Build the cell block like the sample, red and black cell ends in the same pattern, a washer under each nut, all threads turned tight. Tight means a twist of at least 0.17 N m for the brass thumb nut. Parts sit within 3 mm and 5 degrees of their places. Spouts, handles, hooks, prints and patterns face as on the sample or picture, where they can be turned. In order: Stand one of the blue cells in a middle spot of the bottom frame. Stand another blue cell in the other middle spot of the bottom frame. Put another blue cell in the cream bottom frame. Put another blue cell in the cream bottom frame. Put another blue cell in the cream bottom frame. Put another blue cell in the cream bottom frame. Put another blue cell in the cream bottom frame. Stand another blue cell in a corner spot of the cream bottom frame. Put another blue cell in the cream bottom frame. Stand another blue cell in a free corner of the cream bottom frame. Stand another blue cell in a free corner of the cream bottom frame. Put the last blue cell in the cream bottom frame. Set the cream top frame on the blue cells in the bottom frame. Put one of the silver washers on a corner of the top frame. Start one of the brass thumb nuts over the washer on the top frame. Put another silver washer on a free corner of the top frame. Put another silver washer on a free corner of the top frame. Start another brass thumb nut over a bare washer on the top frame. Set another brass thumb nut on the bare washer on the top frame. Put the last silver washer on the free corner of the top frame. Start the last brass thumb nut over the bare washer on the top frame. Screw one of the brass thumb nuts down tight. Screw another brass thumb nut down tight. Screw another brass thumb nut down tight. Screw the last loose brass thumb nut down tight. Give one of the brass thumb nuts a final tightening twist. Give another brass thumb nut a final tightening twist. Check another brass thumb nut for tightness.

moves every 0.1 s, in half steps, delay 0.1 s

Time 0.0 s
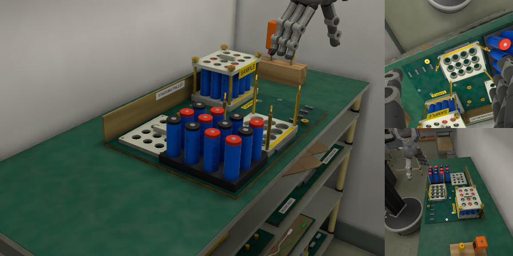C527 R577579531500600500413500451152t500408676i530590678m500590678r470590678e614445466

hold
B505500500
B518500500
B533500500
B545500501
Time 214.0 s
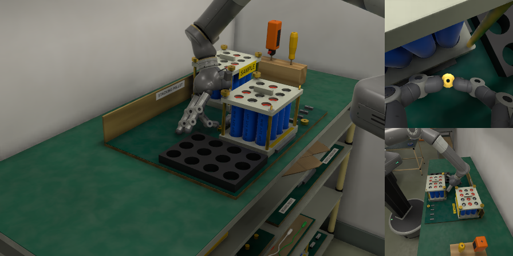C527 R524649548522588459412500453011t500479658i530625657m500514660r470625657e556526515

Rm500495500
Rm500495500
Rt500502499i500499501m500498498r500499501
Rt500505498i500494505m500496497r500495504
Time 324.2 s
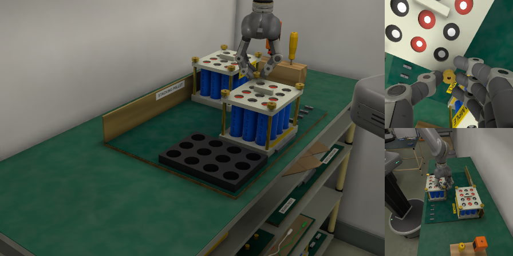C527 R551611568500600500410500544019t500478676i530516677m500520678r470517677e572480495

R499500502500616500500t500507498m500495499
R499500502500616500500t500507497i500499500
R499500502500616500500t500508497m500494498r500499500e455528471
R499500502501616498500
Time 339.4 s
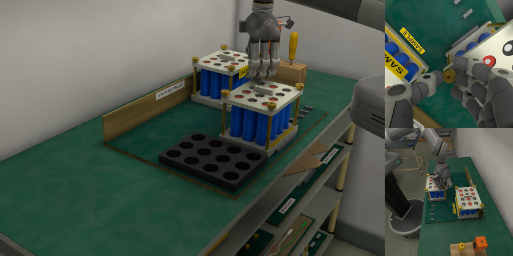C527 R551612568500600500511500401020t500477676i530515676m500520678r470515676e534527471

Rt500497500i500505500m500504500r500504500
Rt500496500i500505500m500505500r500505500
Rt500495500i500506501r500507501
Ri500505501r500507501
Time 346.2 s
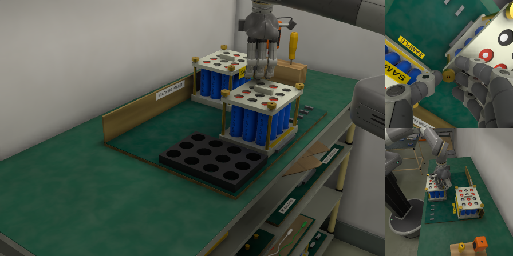C527 R551611568500600500505500400023t500476676i530519677m500522678r470519677e534529471

Ri500504500m500504500
Rt500497499
Rt500498500i500502501r500502501
R498498499500496500500i500502501r500502501
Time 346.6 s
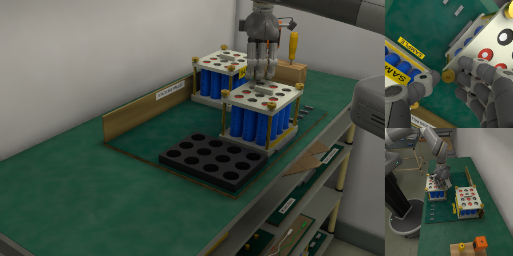C527 R551611568500600500505500400030t500472675i530523677m500526678r470523677e534529471

R496488495500484500500i500502501r500502501
R493480489500468500500
R488480481500446500500i500501500r500502500
R484484476500428500500i500501500e509456477
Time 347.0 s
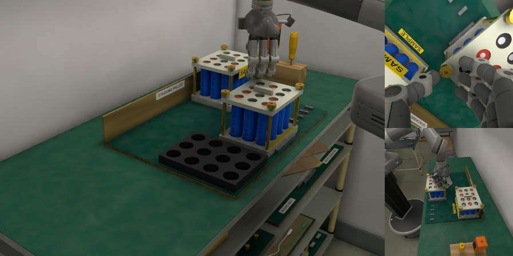C527 R549608565500600500529500404031t500472675i530525678m500526678r470525678e535522469

R479488473500420500500
R478490471500416500500
R480492472500414500500
R480494472500416500500
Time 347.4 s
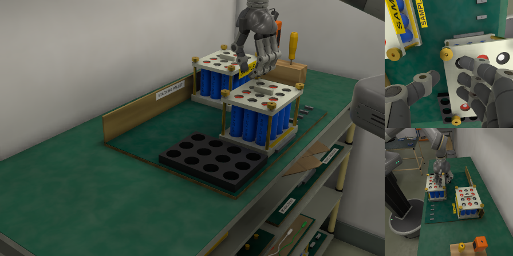C527 R545606559499600500580500441031t500472675i530526678m500526678r470526678e538511464

R480496472501416498500
R478498471501414498500
R480498472500414500500
R481498473500416500500e524458491
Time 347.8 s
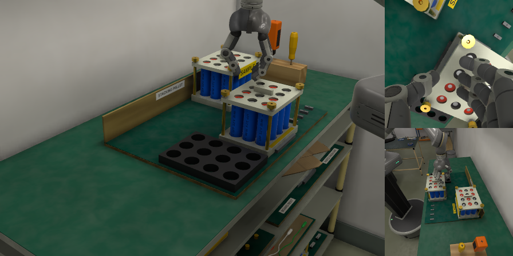C527 R540606553500600500600500502031t500472675i530526678m500526678r470526678e544500461

R480500472500416500500e523462493
R478500471500414500500e525460496
R478500471500414500500
R481500473500416500500
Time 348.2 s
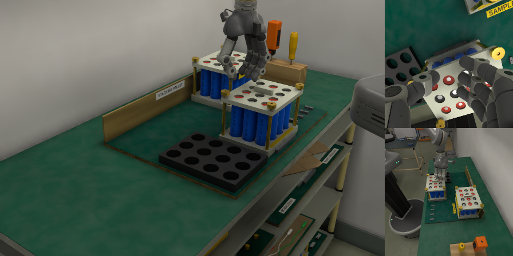C527 R535606546500600500578500563031t500472675i530526678m500526678r470526678e549491460

R480500472500416500500
R480502472500416500500
R480504472498416499500
R481504473498416499500e524478507
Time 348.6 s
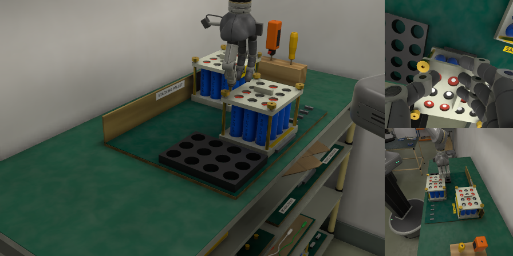C527 R531606540500600500524500597031t500472675i530526678m500526678r470526678e556483461

R480504472500414500500e522480506
R480508472500416500500e523480509
R480512474500422500500e518484513
R484516479500432500500e512490512
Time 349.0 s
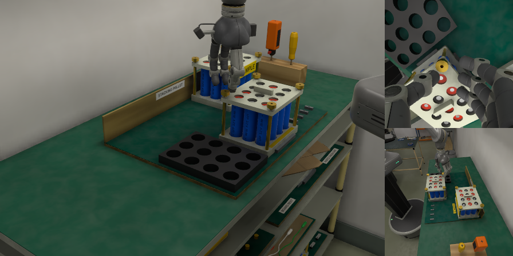C527 R526608534501600500462500592031t500472675i530526678m500526678r470526678e561479463

R489518484500450500500
R494516490500472500500
R498510496499488502500
hold
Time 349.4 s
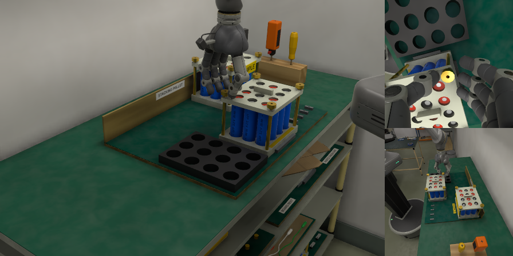C527 R525611532500600500439500579031t500472675i530526678m500526678r470526678e561479465

hold
hold
R500500500t500504500i500496500m500495500r500496500
hold
Ri500496500m500495500r500496500
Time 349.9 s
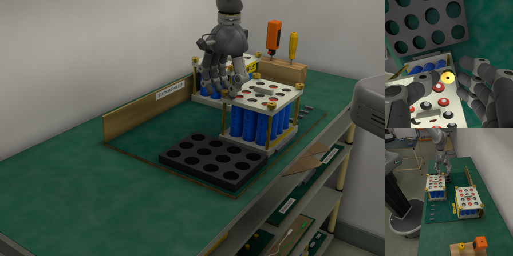C527 R525611532500600500439500580028t500473676i530524678m500524678r470525678e561479465

Rt500504500i500495500m500496500r500496500
Rt500501500i500501500m500499500r500501500
Rt500503499i500499500m500498499r500499500
Rt500507497i500498499m500497498r500498499
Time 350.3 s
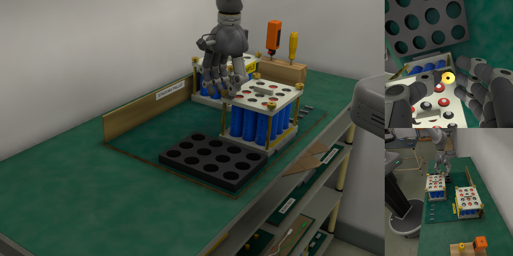C527 R525611532500600500439500580021t500476676i530521678m500520678r470522678e561479465

Rt500506498i500498499m500498499r500498499
Ri500498499m500497499r500498499
Rt500506499i500498500r500498500
Rt500507498i500498500m500496499r500498500
R499498502500502500500t500508498i500497500m500495499r500497500
R499498502500512500500t500509496i500497499m500494498r500497499
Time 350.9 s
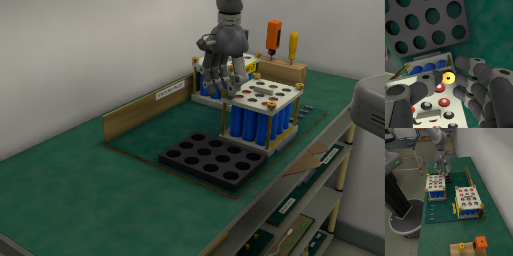C527 R525612531500600500440500580019t500477675i530518677m500520678r470519677e561479465

R499500502500534500500t500511496m500493498
R499500502500558500500i500498499r500498499
R499498502500584500500e472522465
R501498503500604500500t500511497i500498500m500492498r500498500
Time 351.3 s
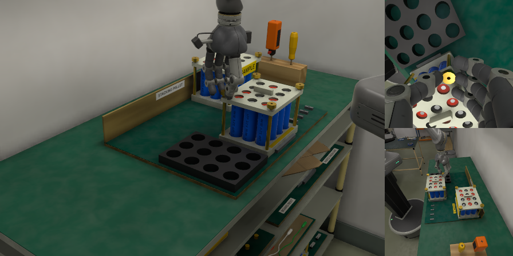C527 R525612531500600500477500597018t500478675i530515676m500520678r470516676e558482461

R501500503500610500500t500511496
R501500503500612500500m500491498
R501498503500612500500r500499500e466544456
R502500501500610500500t500510497
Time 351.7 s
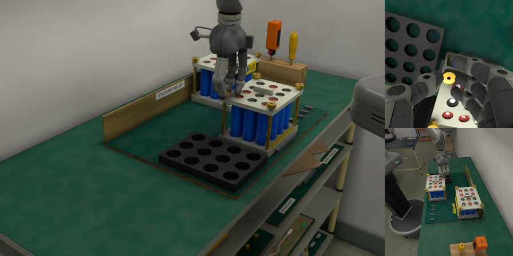C527 R525611531500600500557500582018t500479675i530514676m500520678r470515676e550490452

R503500502500610500500t500509497m500492497
R503500502500612500500t500508497i500501500r500501500
R502500501500612500500t500507498m500492498e467560462
R503500499500612500500m500493498r500502501
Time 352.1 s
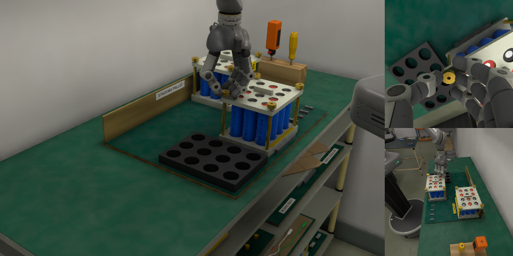C527 R525612531500600500597500523018t500478675i530514676m500520678r470515676e545497446

R503500499500610500500
R503500499498610499500t500507498
R503500499498610499500t500507498i500501501
R501500498500604500500t500504499m500496499e479564476
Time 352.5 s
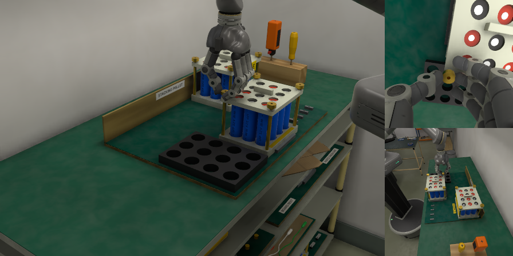C527 R525611531500600500576500435019t500478676i530515676m500520678r470516677e538514438

R501500498500586500500t500501500i500500499m500499500
R501500498500560500500t500499500i500500499m500501500r500501500
R501502498500530500500t500498500i500502500m500503500r500503500
Rt500497500i500504501m500504500r500504500
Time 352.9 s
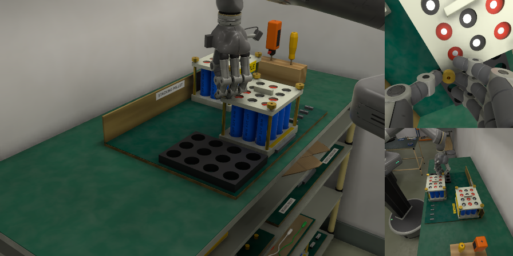C527 R525611531500600500539500408021t500476676i530515676m500521679r470516677e536522435

Rt500495499i500507500m500505499r500507500
Rt500495500i500508501m500504500r500507501
Ri500507501
R500498500500492500500t500499500m500501500
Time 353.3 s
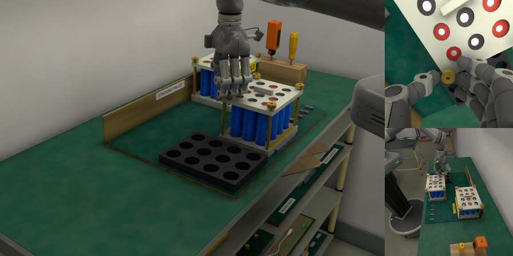C527 R525612531500600500537500407031t500471676i530523677m500526678r470524678e536522435

R500498500500468500500i500503501
R502500501500440500500r500501500
R502500501500412500500r500501500
R502500501500392500500e519440523
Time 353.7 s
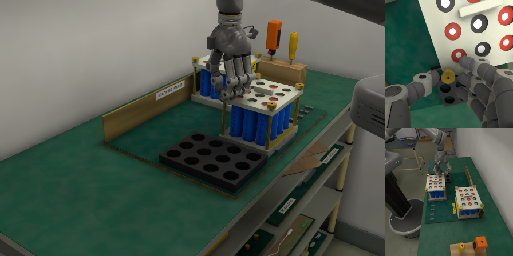C527 R525612531500600500573500432031t500471676i530526678m500526678r470525678e538515437

R502498501500384500500
R499498502500384500500
R501498503500384500500
R499498502500384500500e529444534
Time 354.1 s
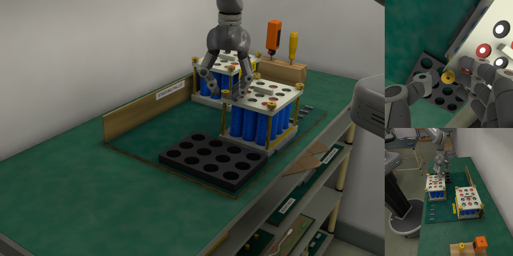C527 R525612531500600500599500513031t500471676i530526678m500526678r470526678e544500444

R500500500500384500500
R500500500500386500500
R499498502500386500500e533452538
R499498502500384500500
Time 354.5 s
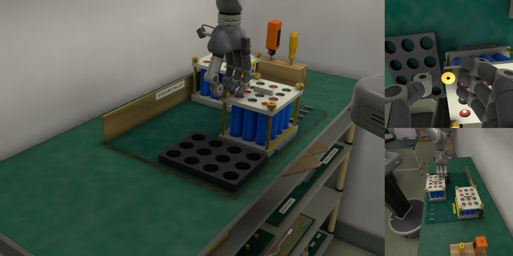C527 R525612531500600500562500579031t500471676i530526678m500526678r470526678e549492450

R500500500500384500500
R500500500500384500500e534464541
R500498500500384500500
R498498499500384500500
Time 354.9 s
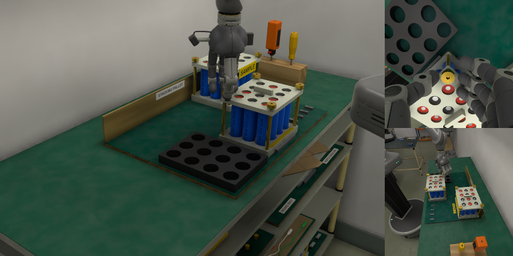C527 R525612532500600500477500597031t500471676i530526678m500526678r470526678e556483459

R498500499500386500500e530476539
R500500500500386500500
R501500498498384499500
R501498498498384499500e530486536
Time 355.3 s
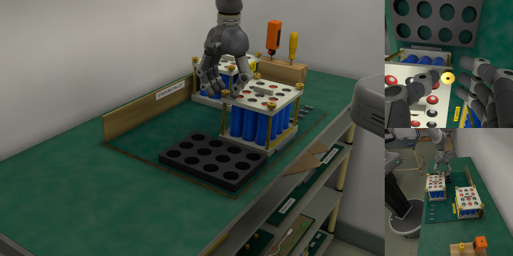C527 R525612531500600500406500534031t500471676i530526678m500526678r470526678e566476471

R500498500500386500500
R499500497500384500500
R501500498500384500500e524490533
R502500501500386500500
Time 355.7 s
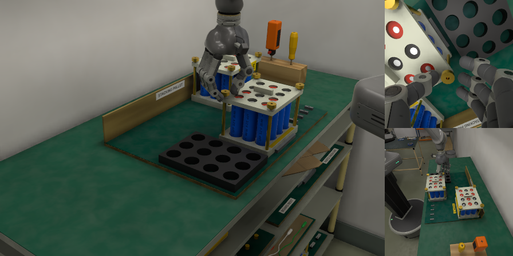C527 R524611531500600500409500458031t500471676i530526678m500526678r470526678e570474477

R501500498500386500500
R501500498500384500500t500505500i500495500m500495500r500495500
R503500499500384500500e522496529
R503500499498392499500t500505500i500495500m500495500
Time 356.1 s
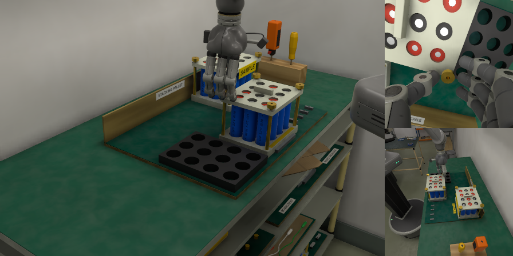C527 R525611531500600501485501401026t500474676i530523678m500523678r470523678e577472485

R500500500498412499500t500505500i500496500m500495500r500496500
R500500500500444500500t500503499i500499500m500499500r500499500
R500500500500500500500t500507498i500498499m500497499r500498499
R499500497499552502500t500511495i500496498m500495497r500496498
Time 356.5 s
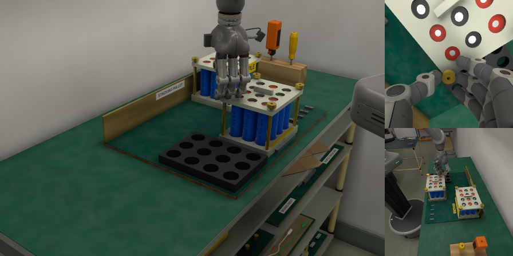C527 R525611531500600500524500403022t500476676i530520678m500521678r470520678e580472489

R499500497499590502500t500512495i500495498m500493497r500495498e480502472
R501500498500610500500t500513496i500495499m500492498r500495499
R499498497500618500500
R499498497500618500500m500492498
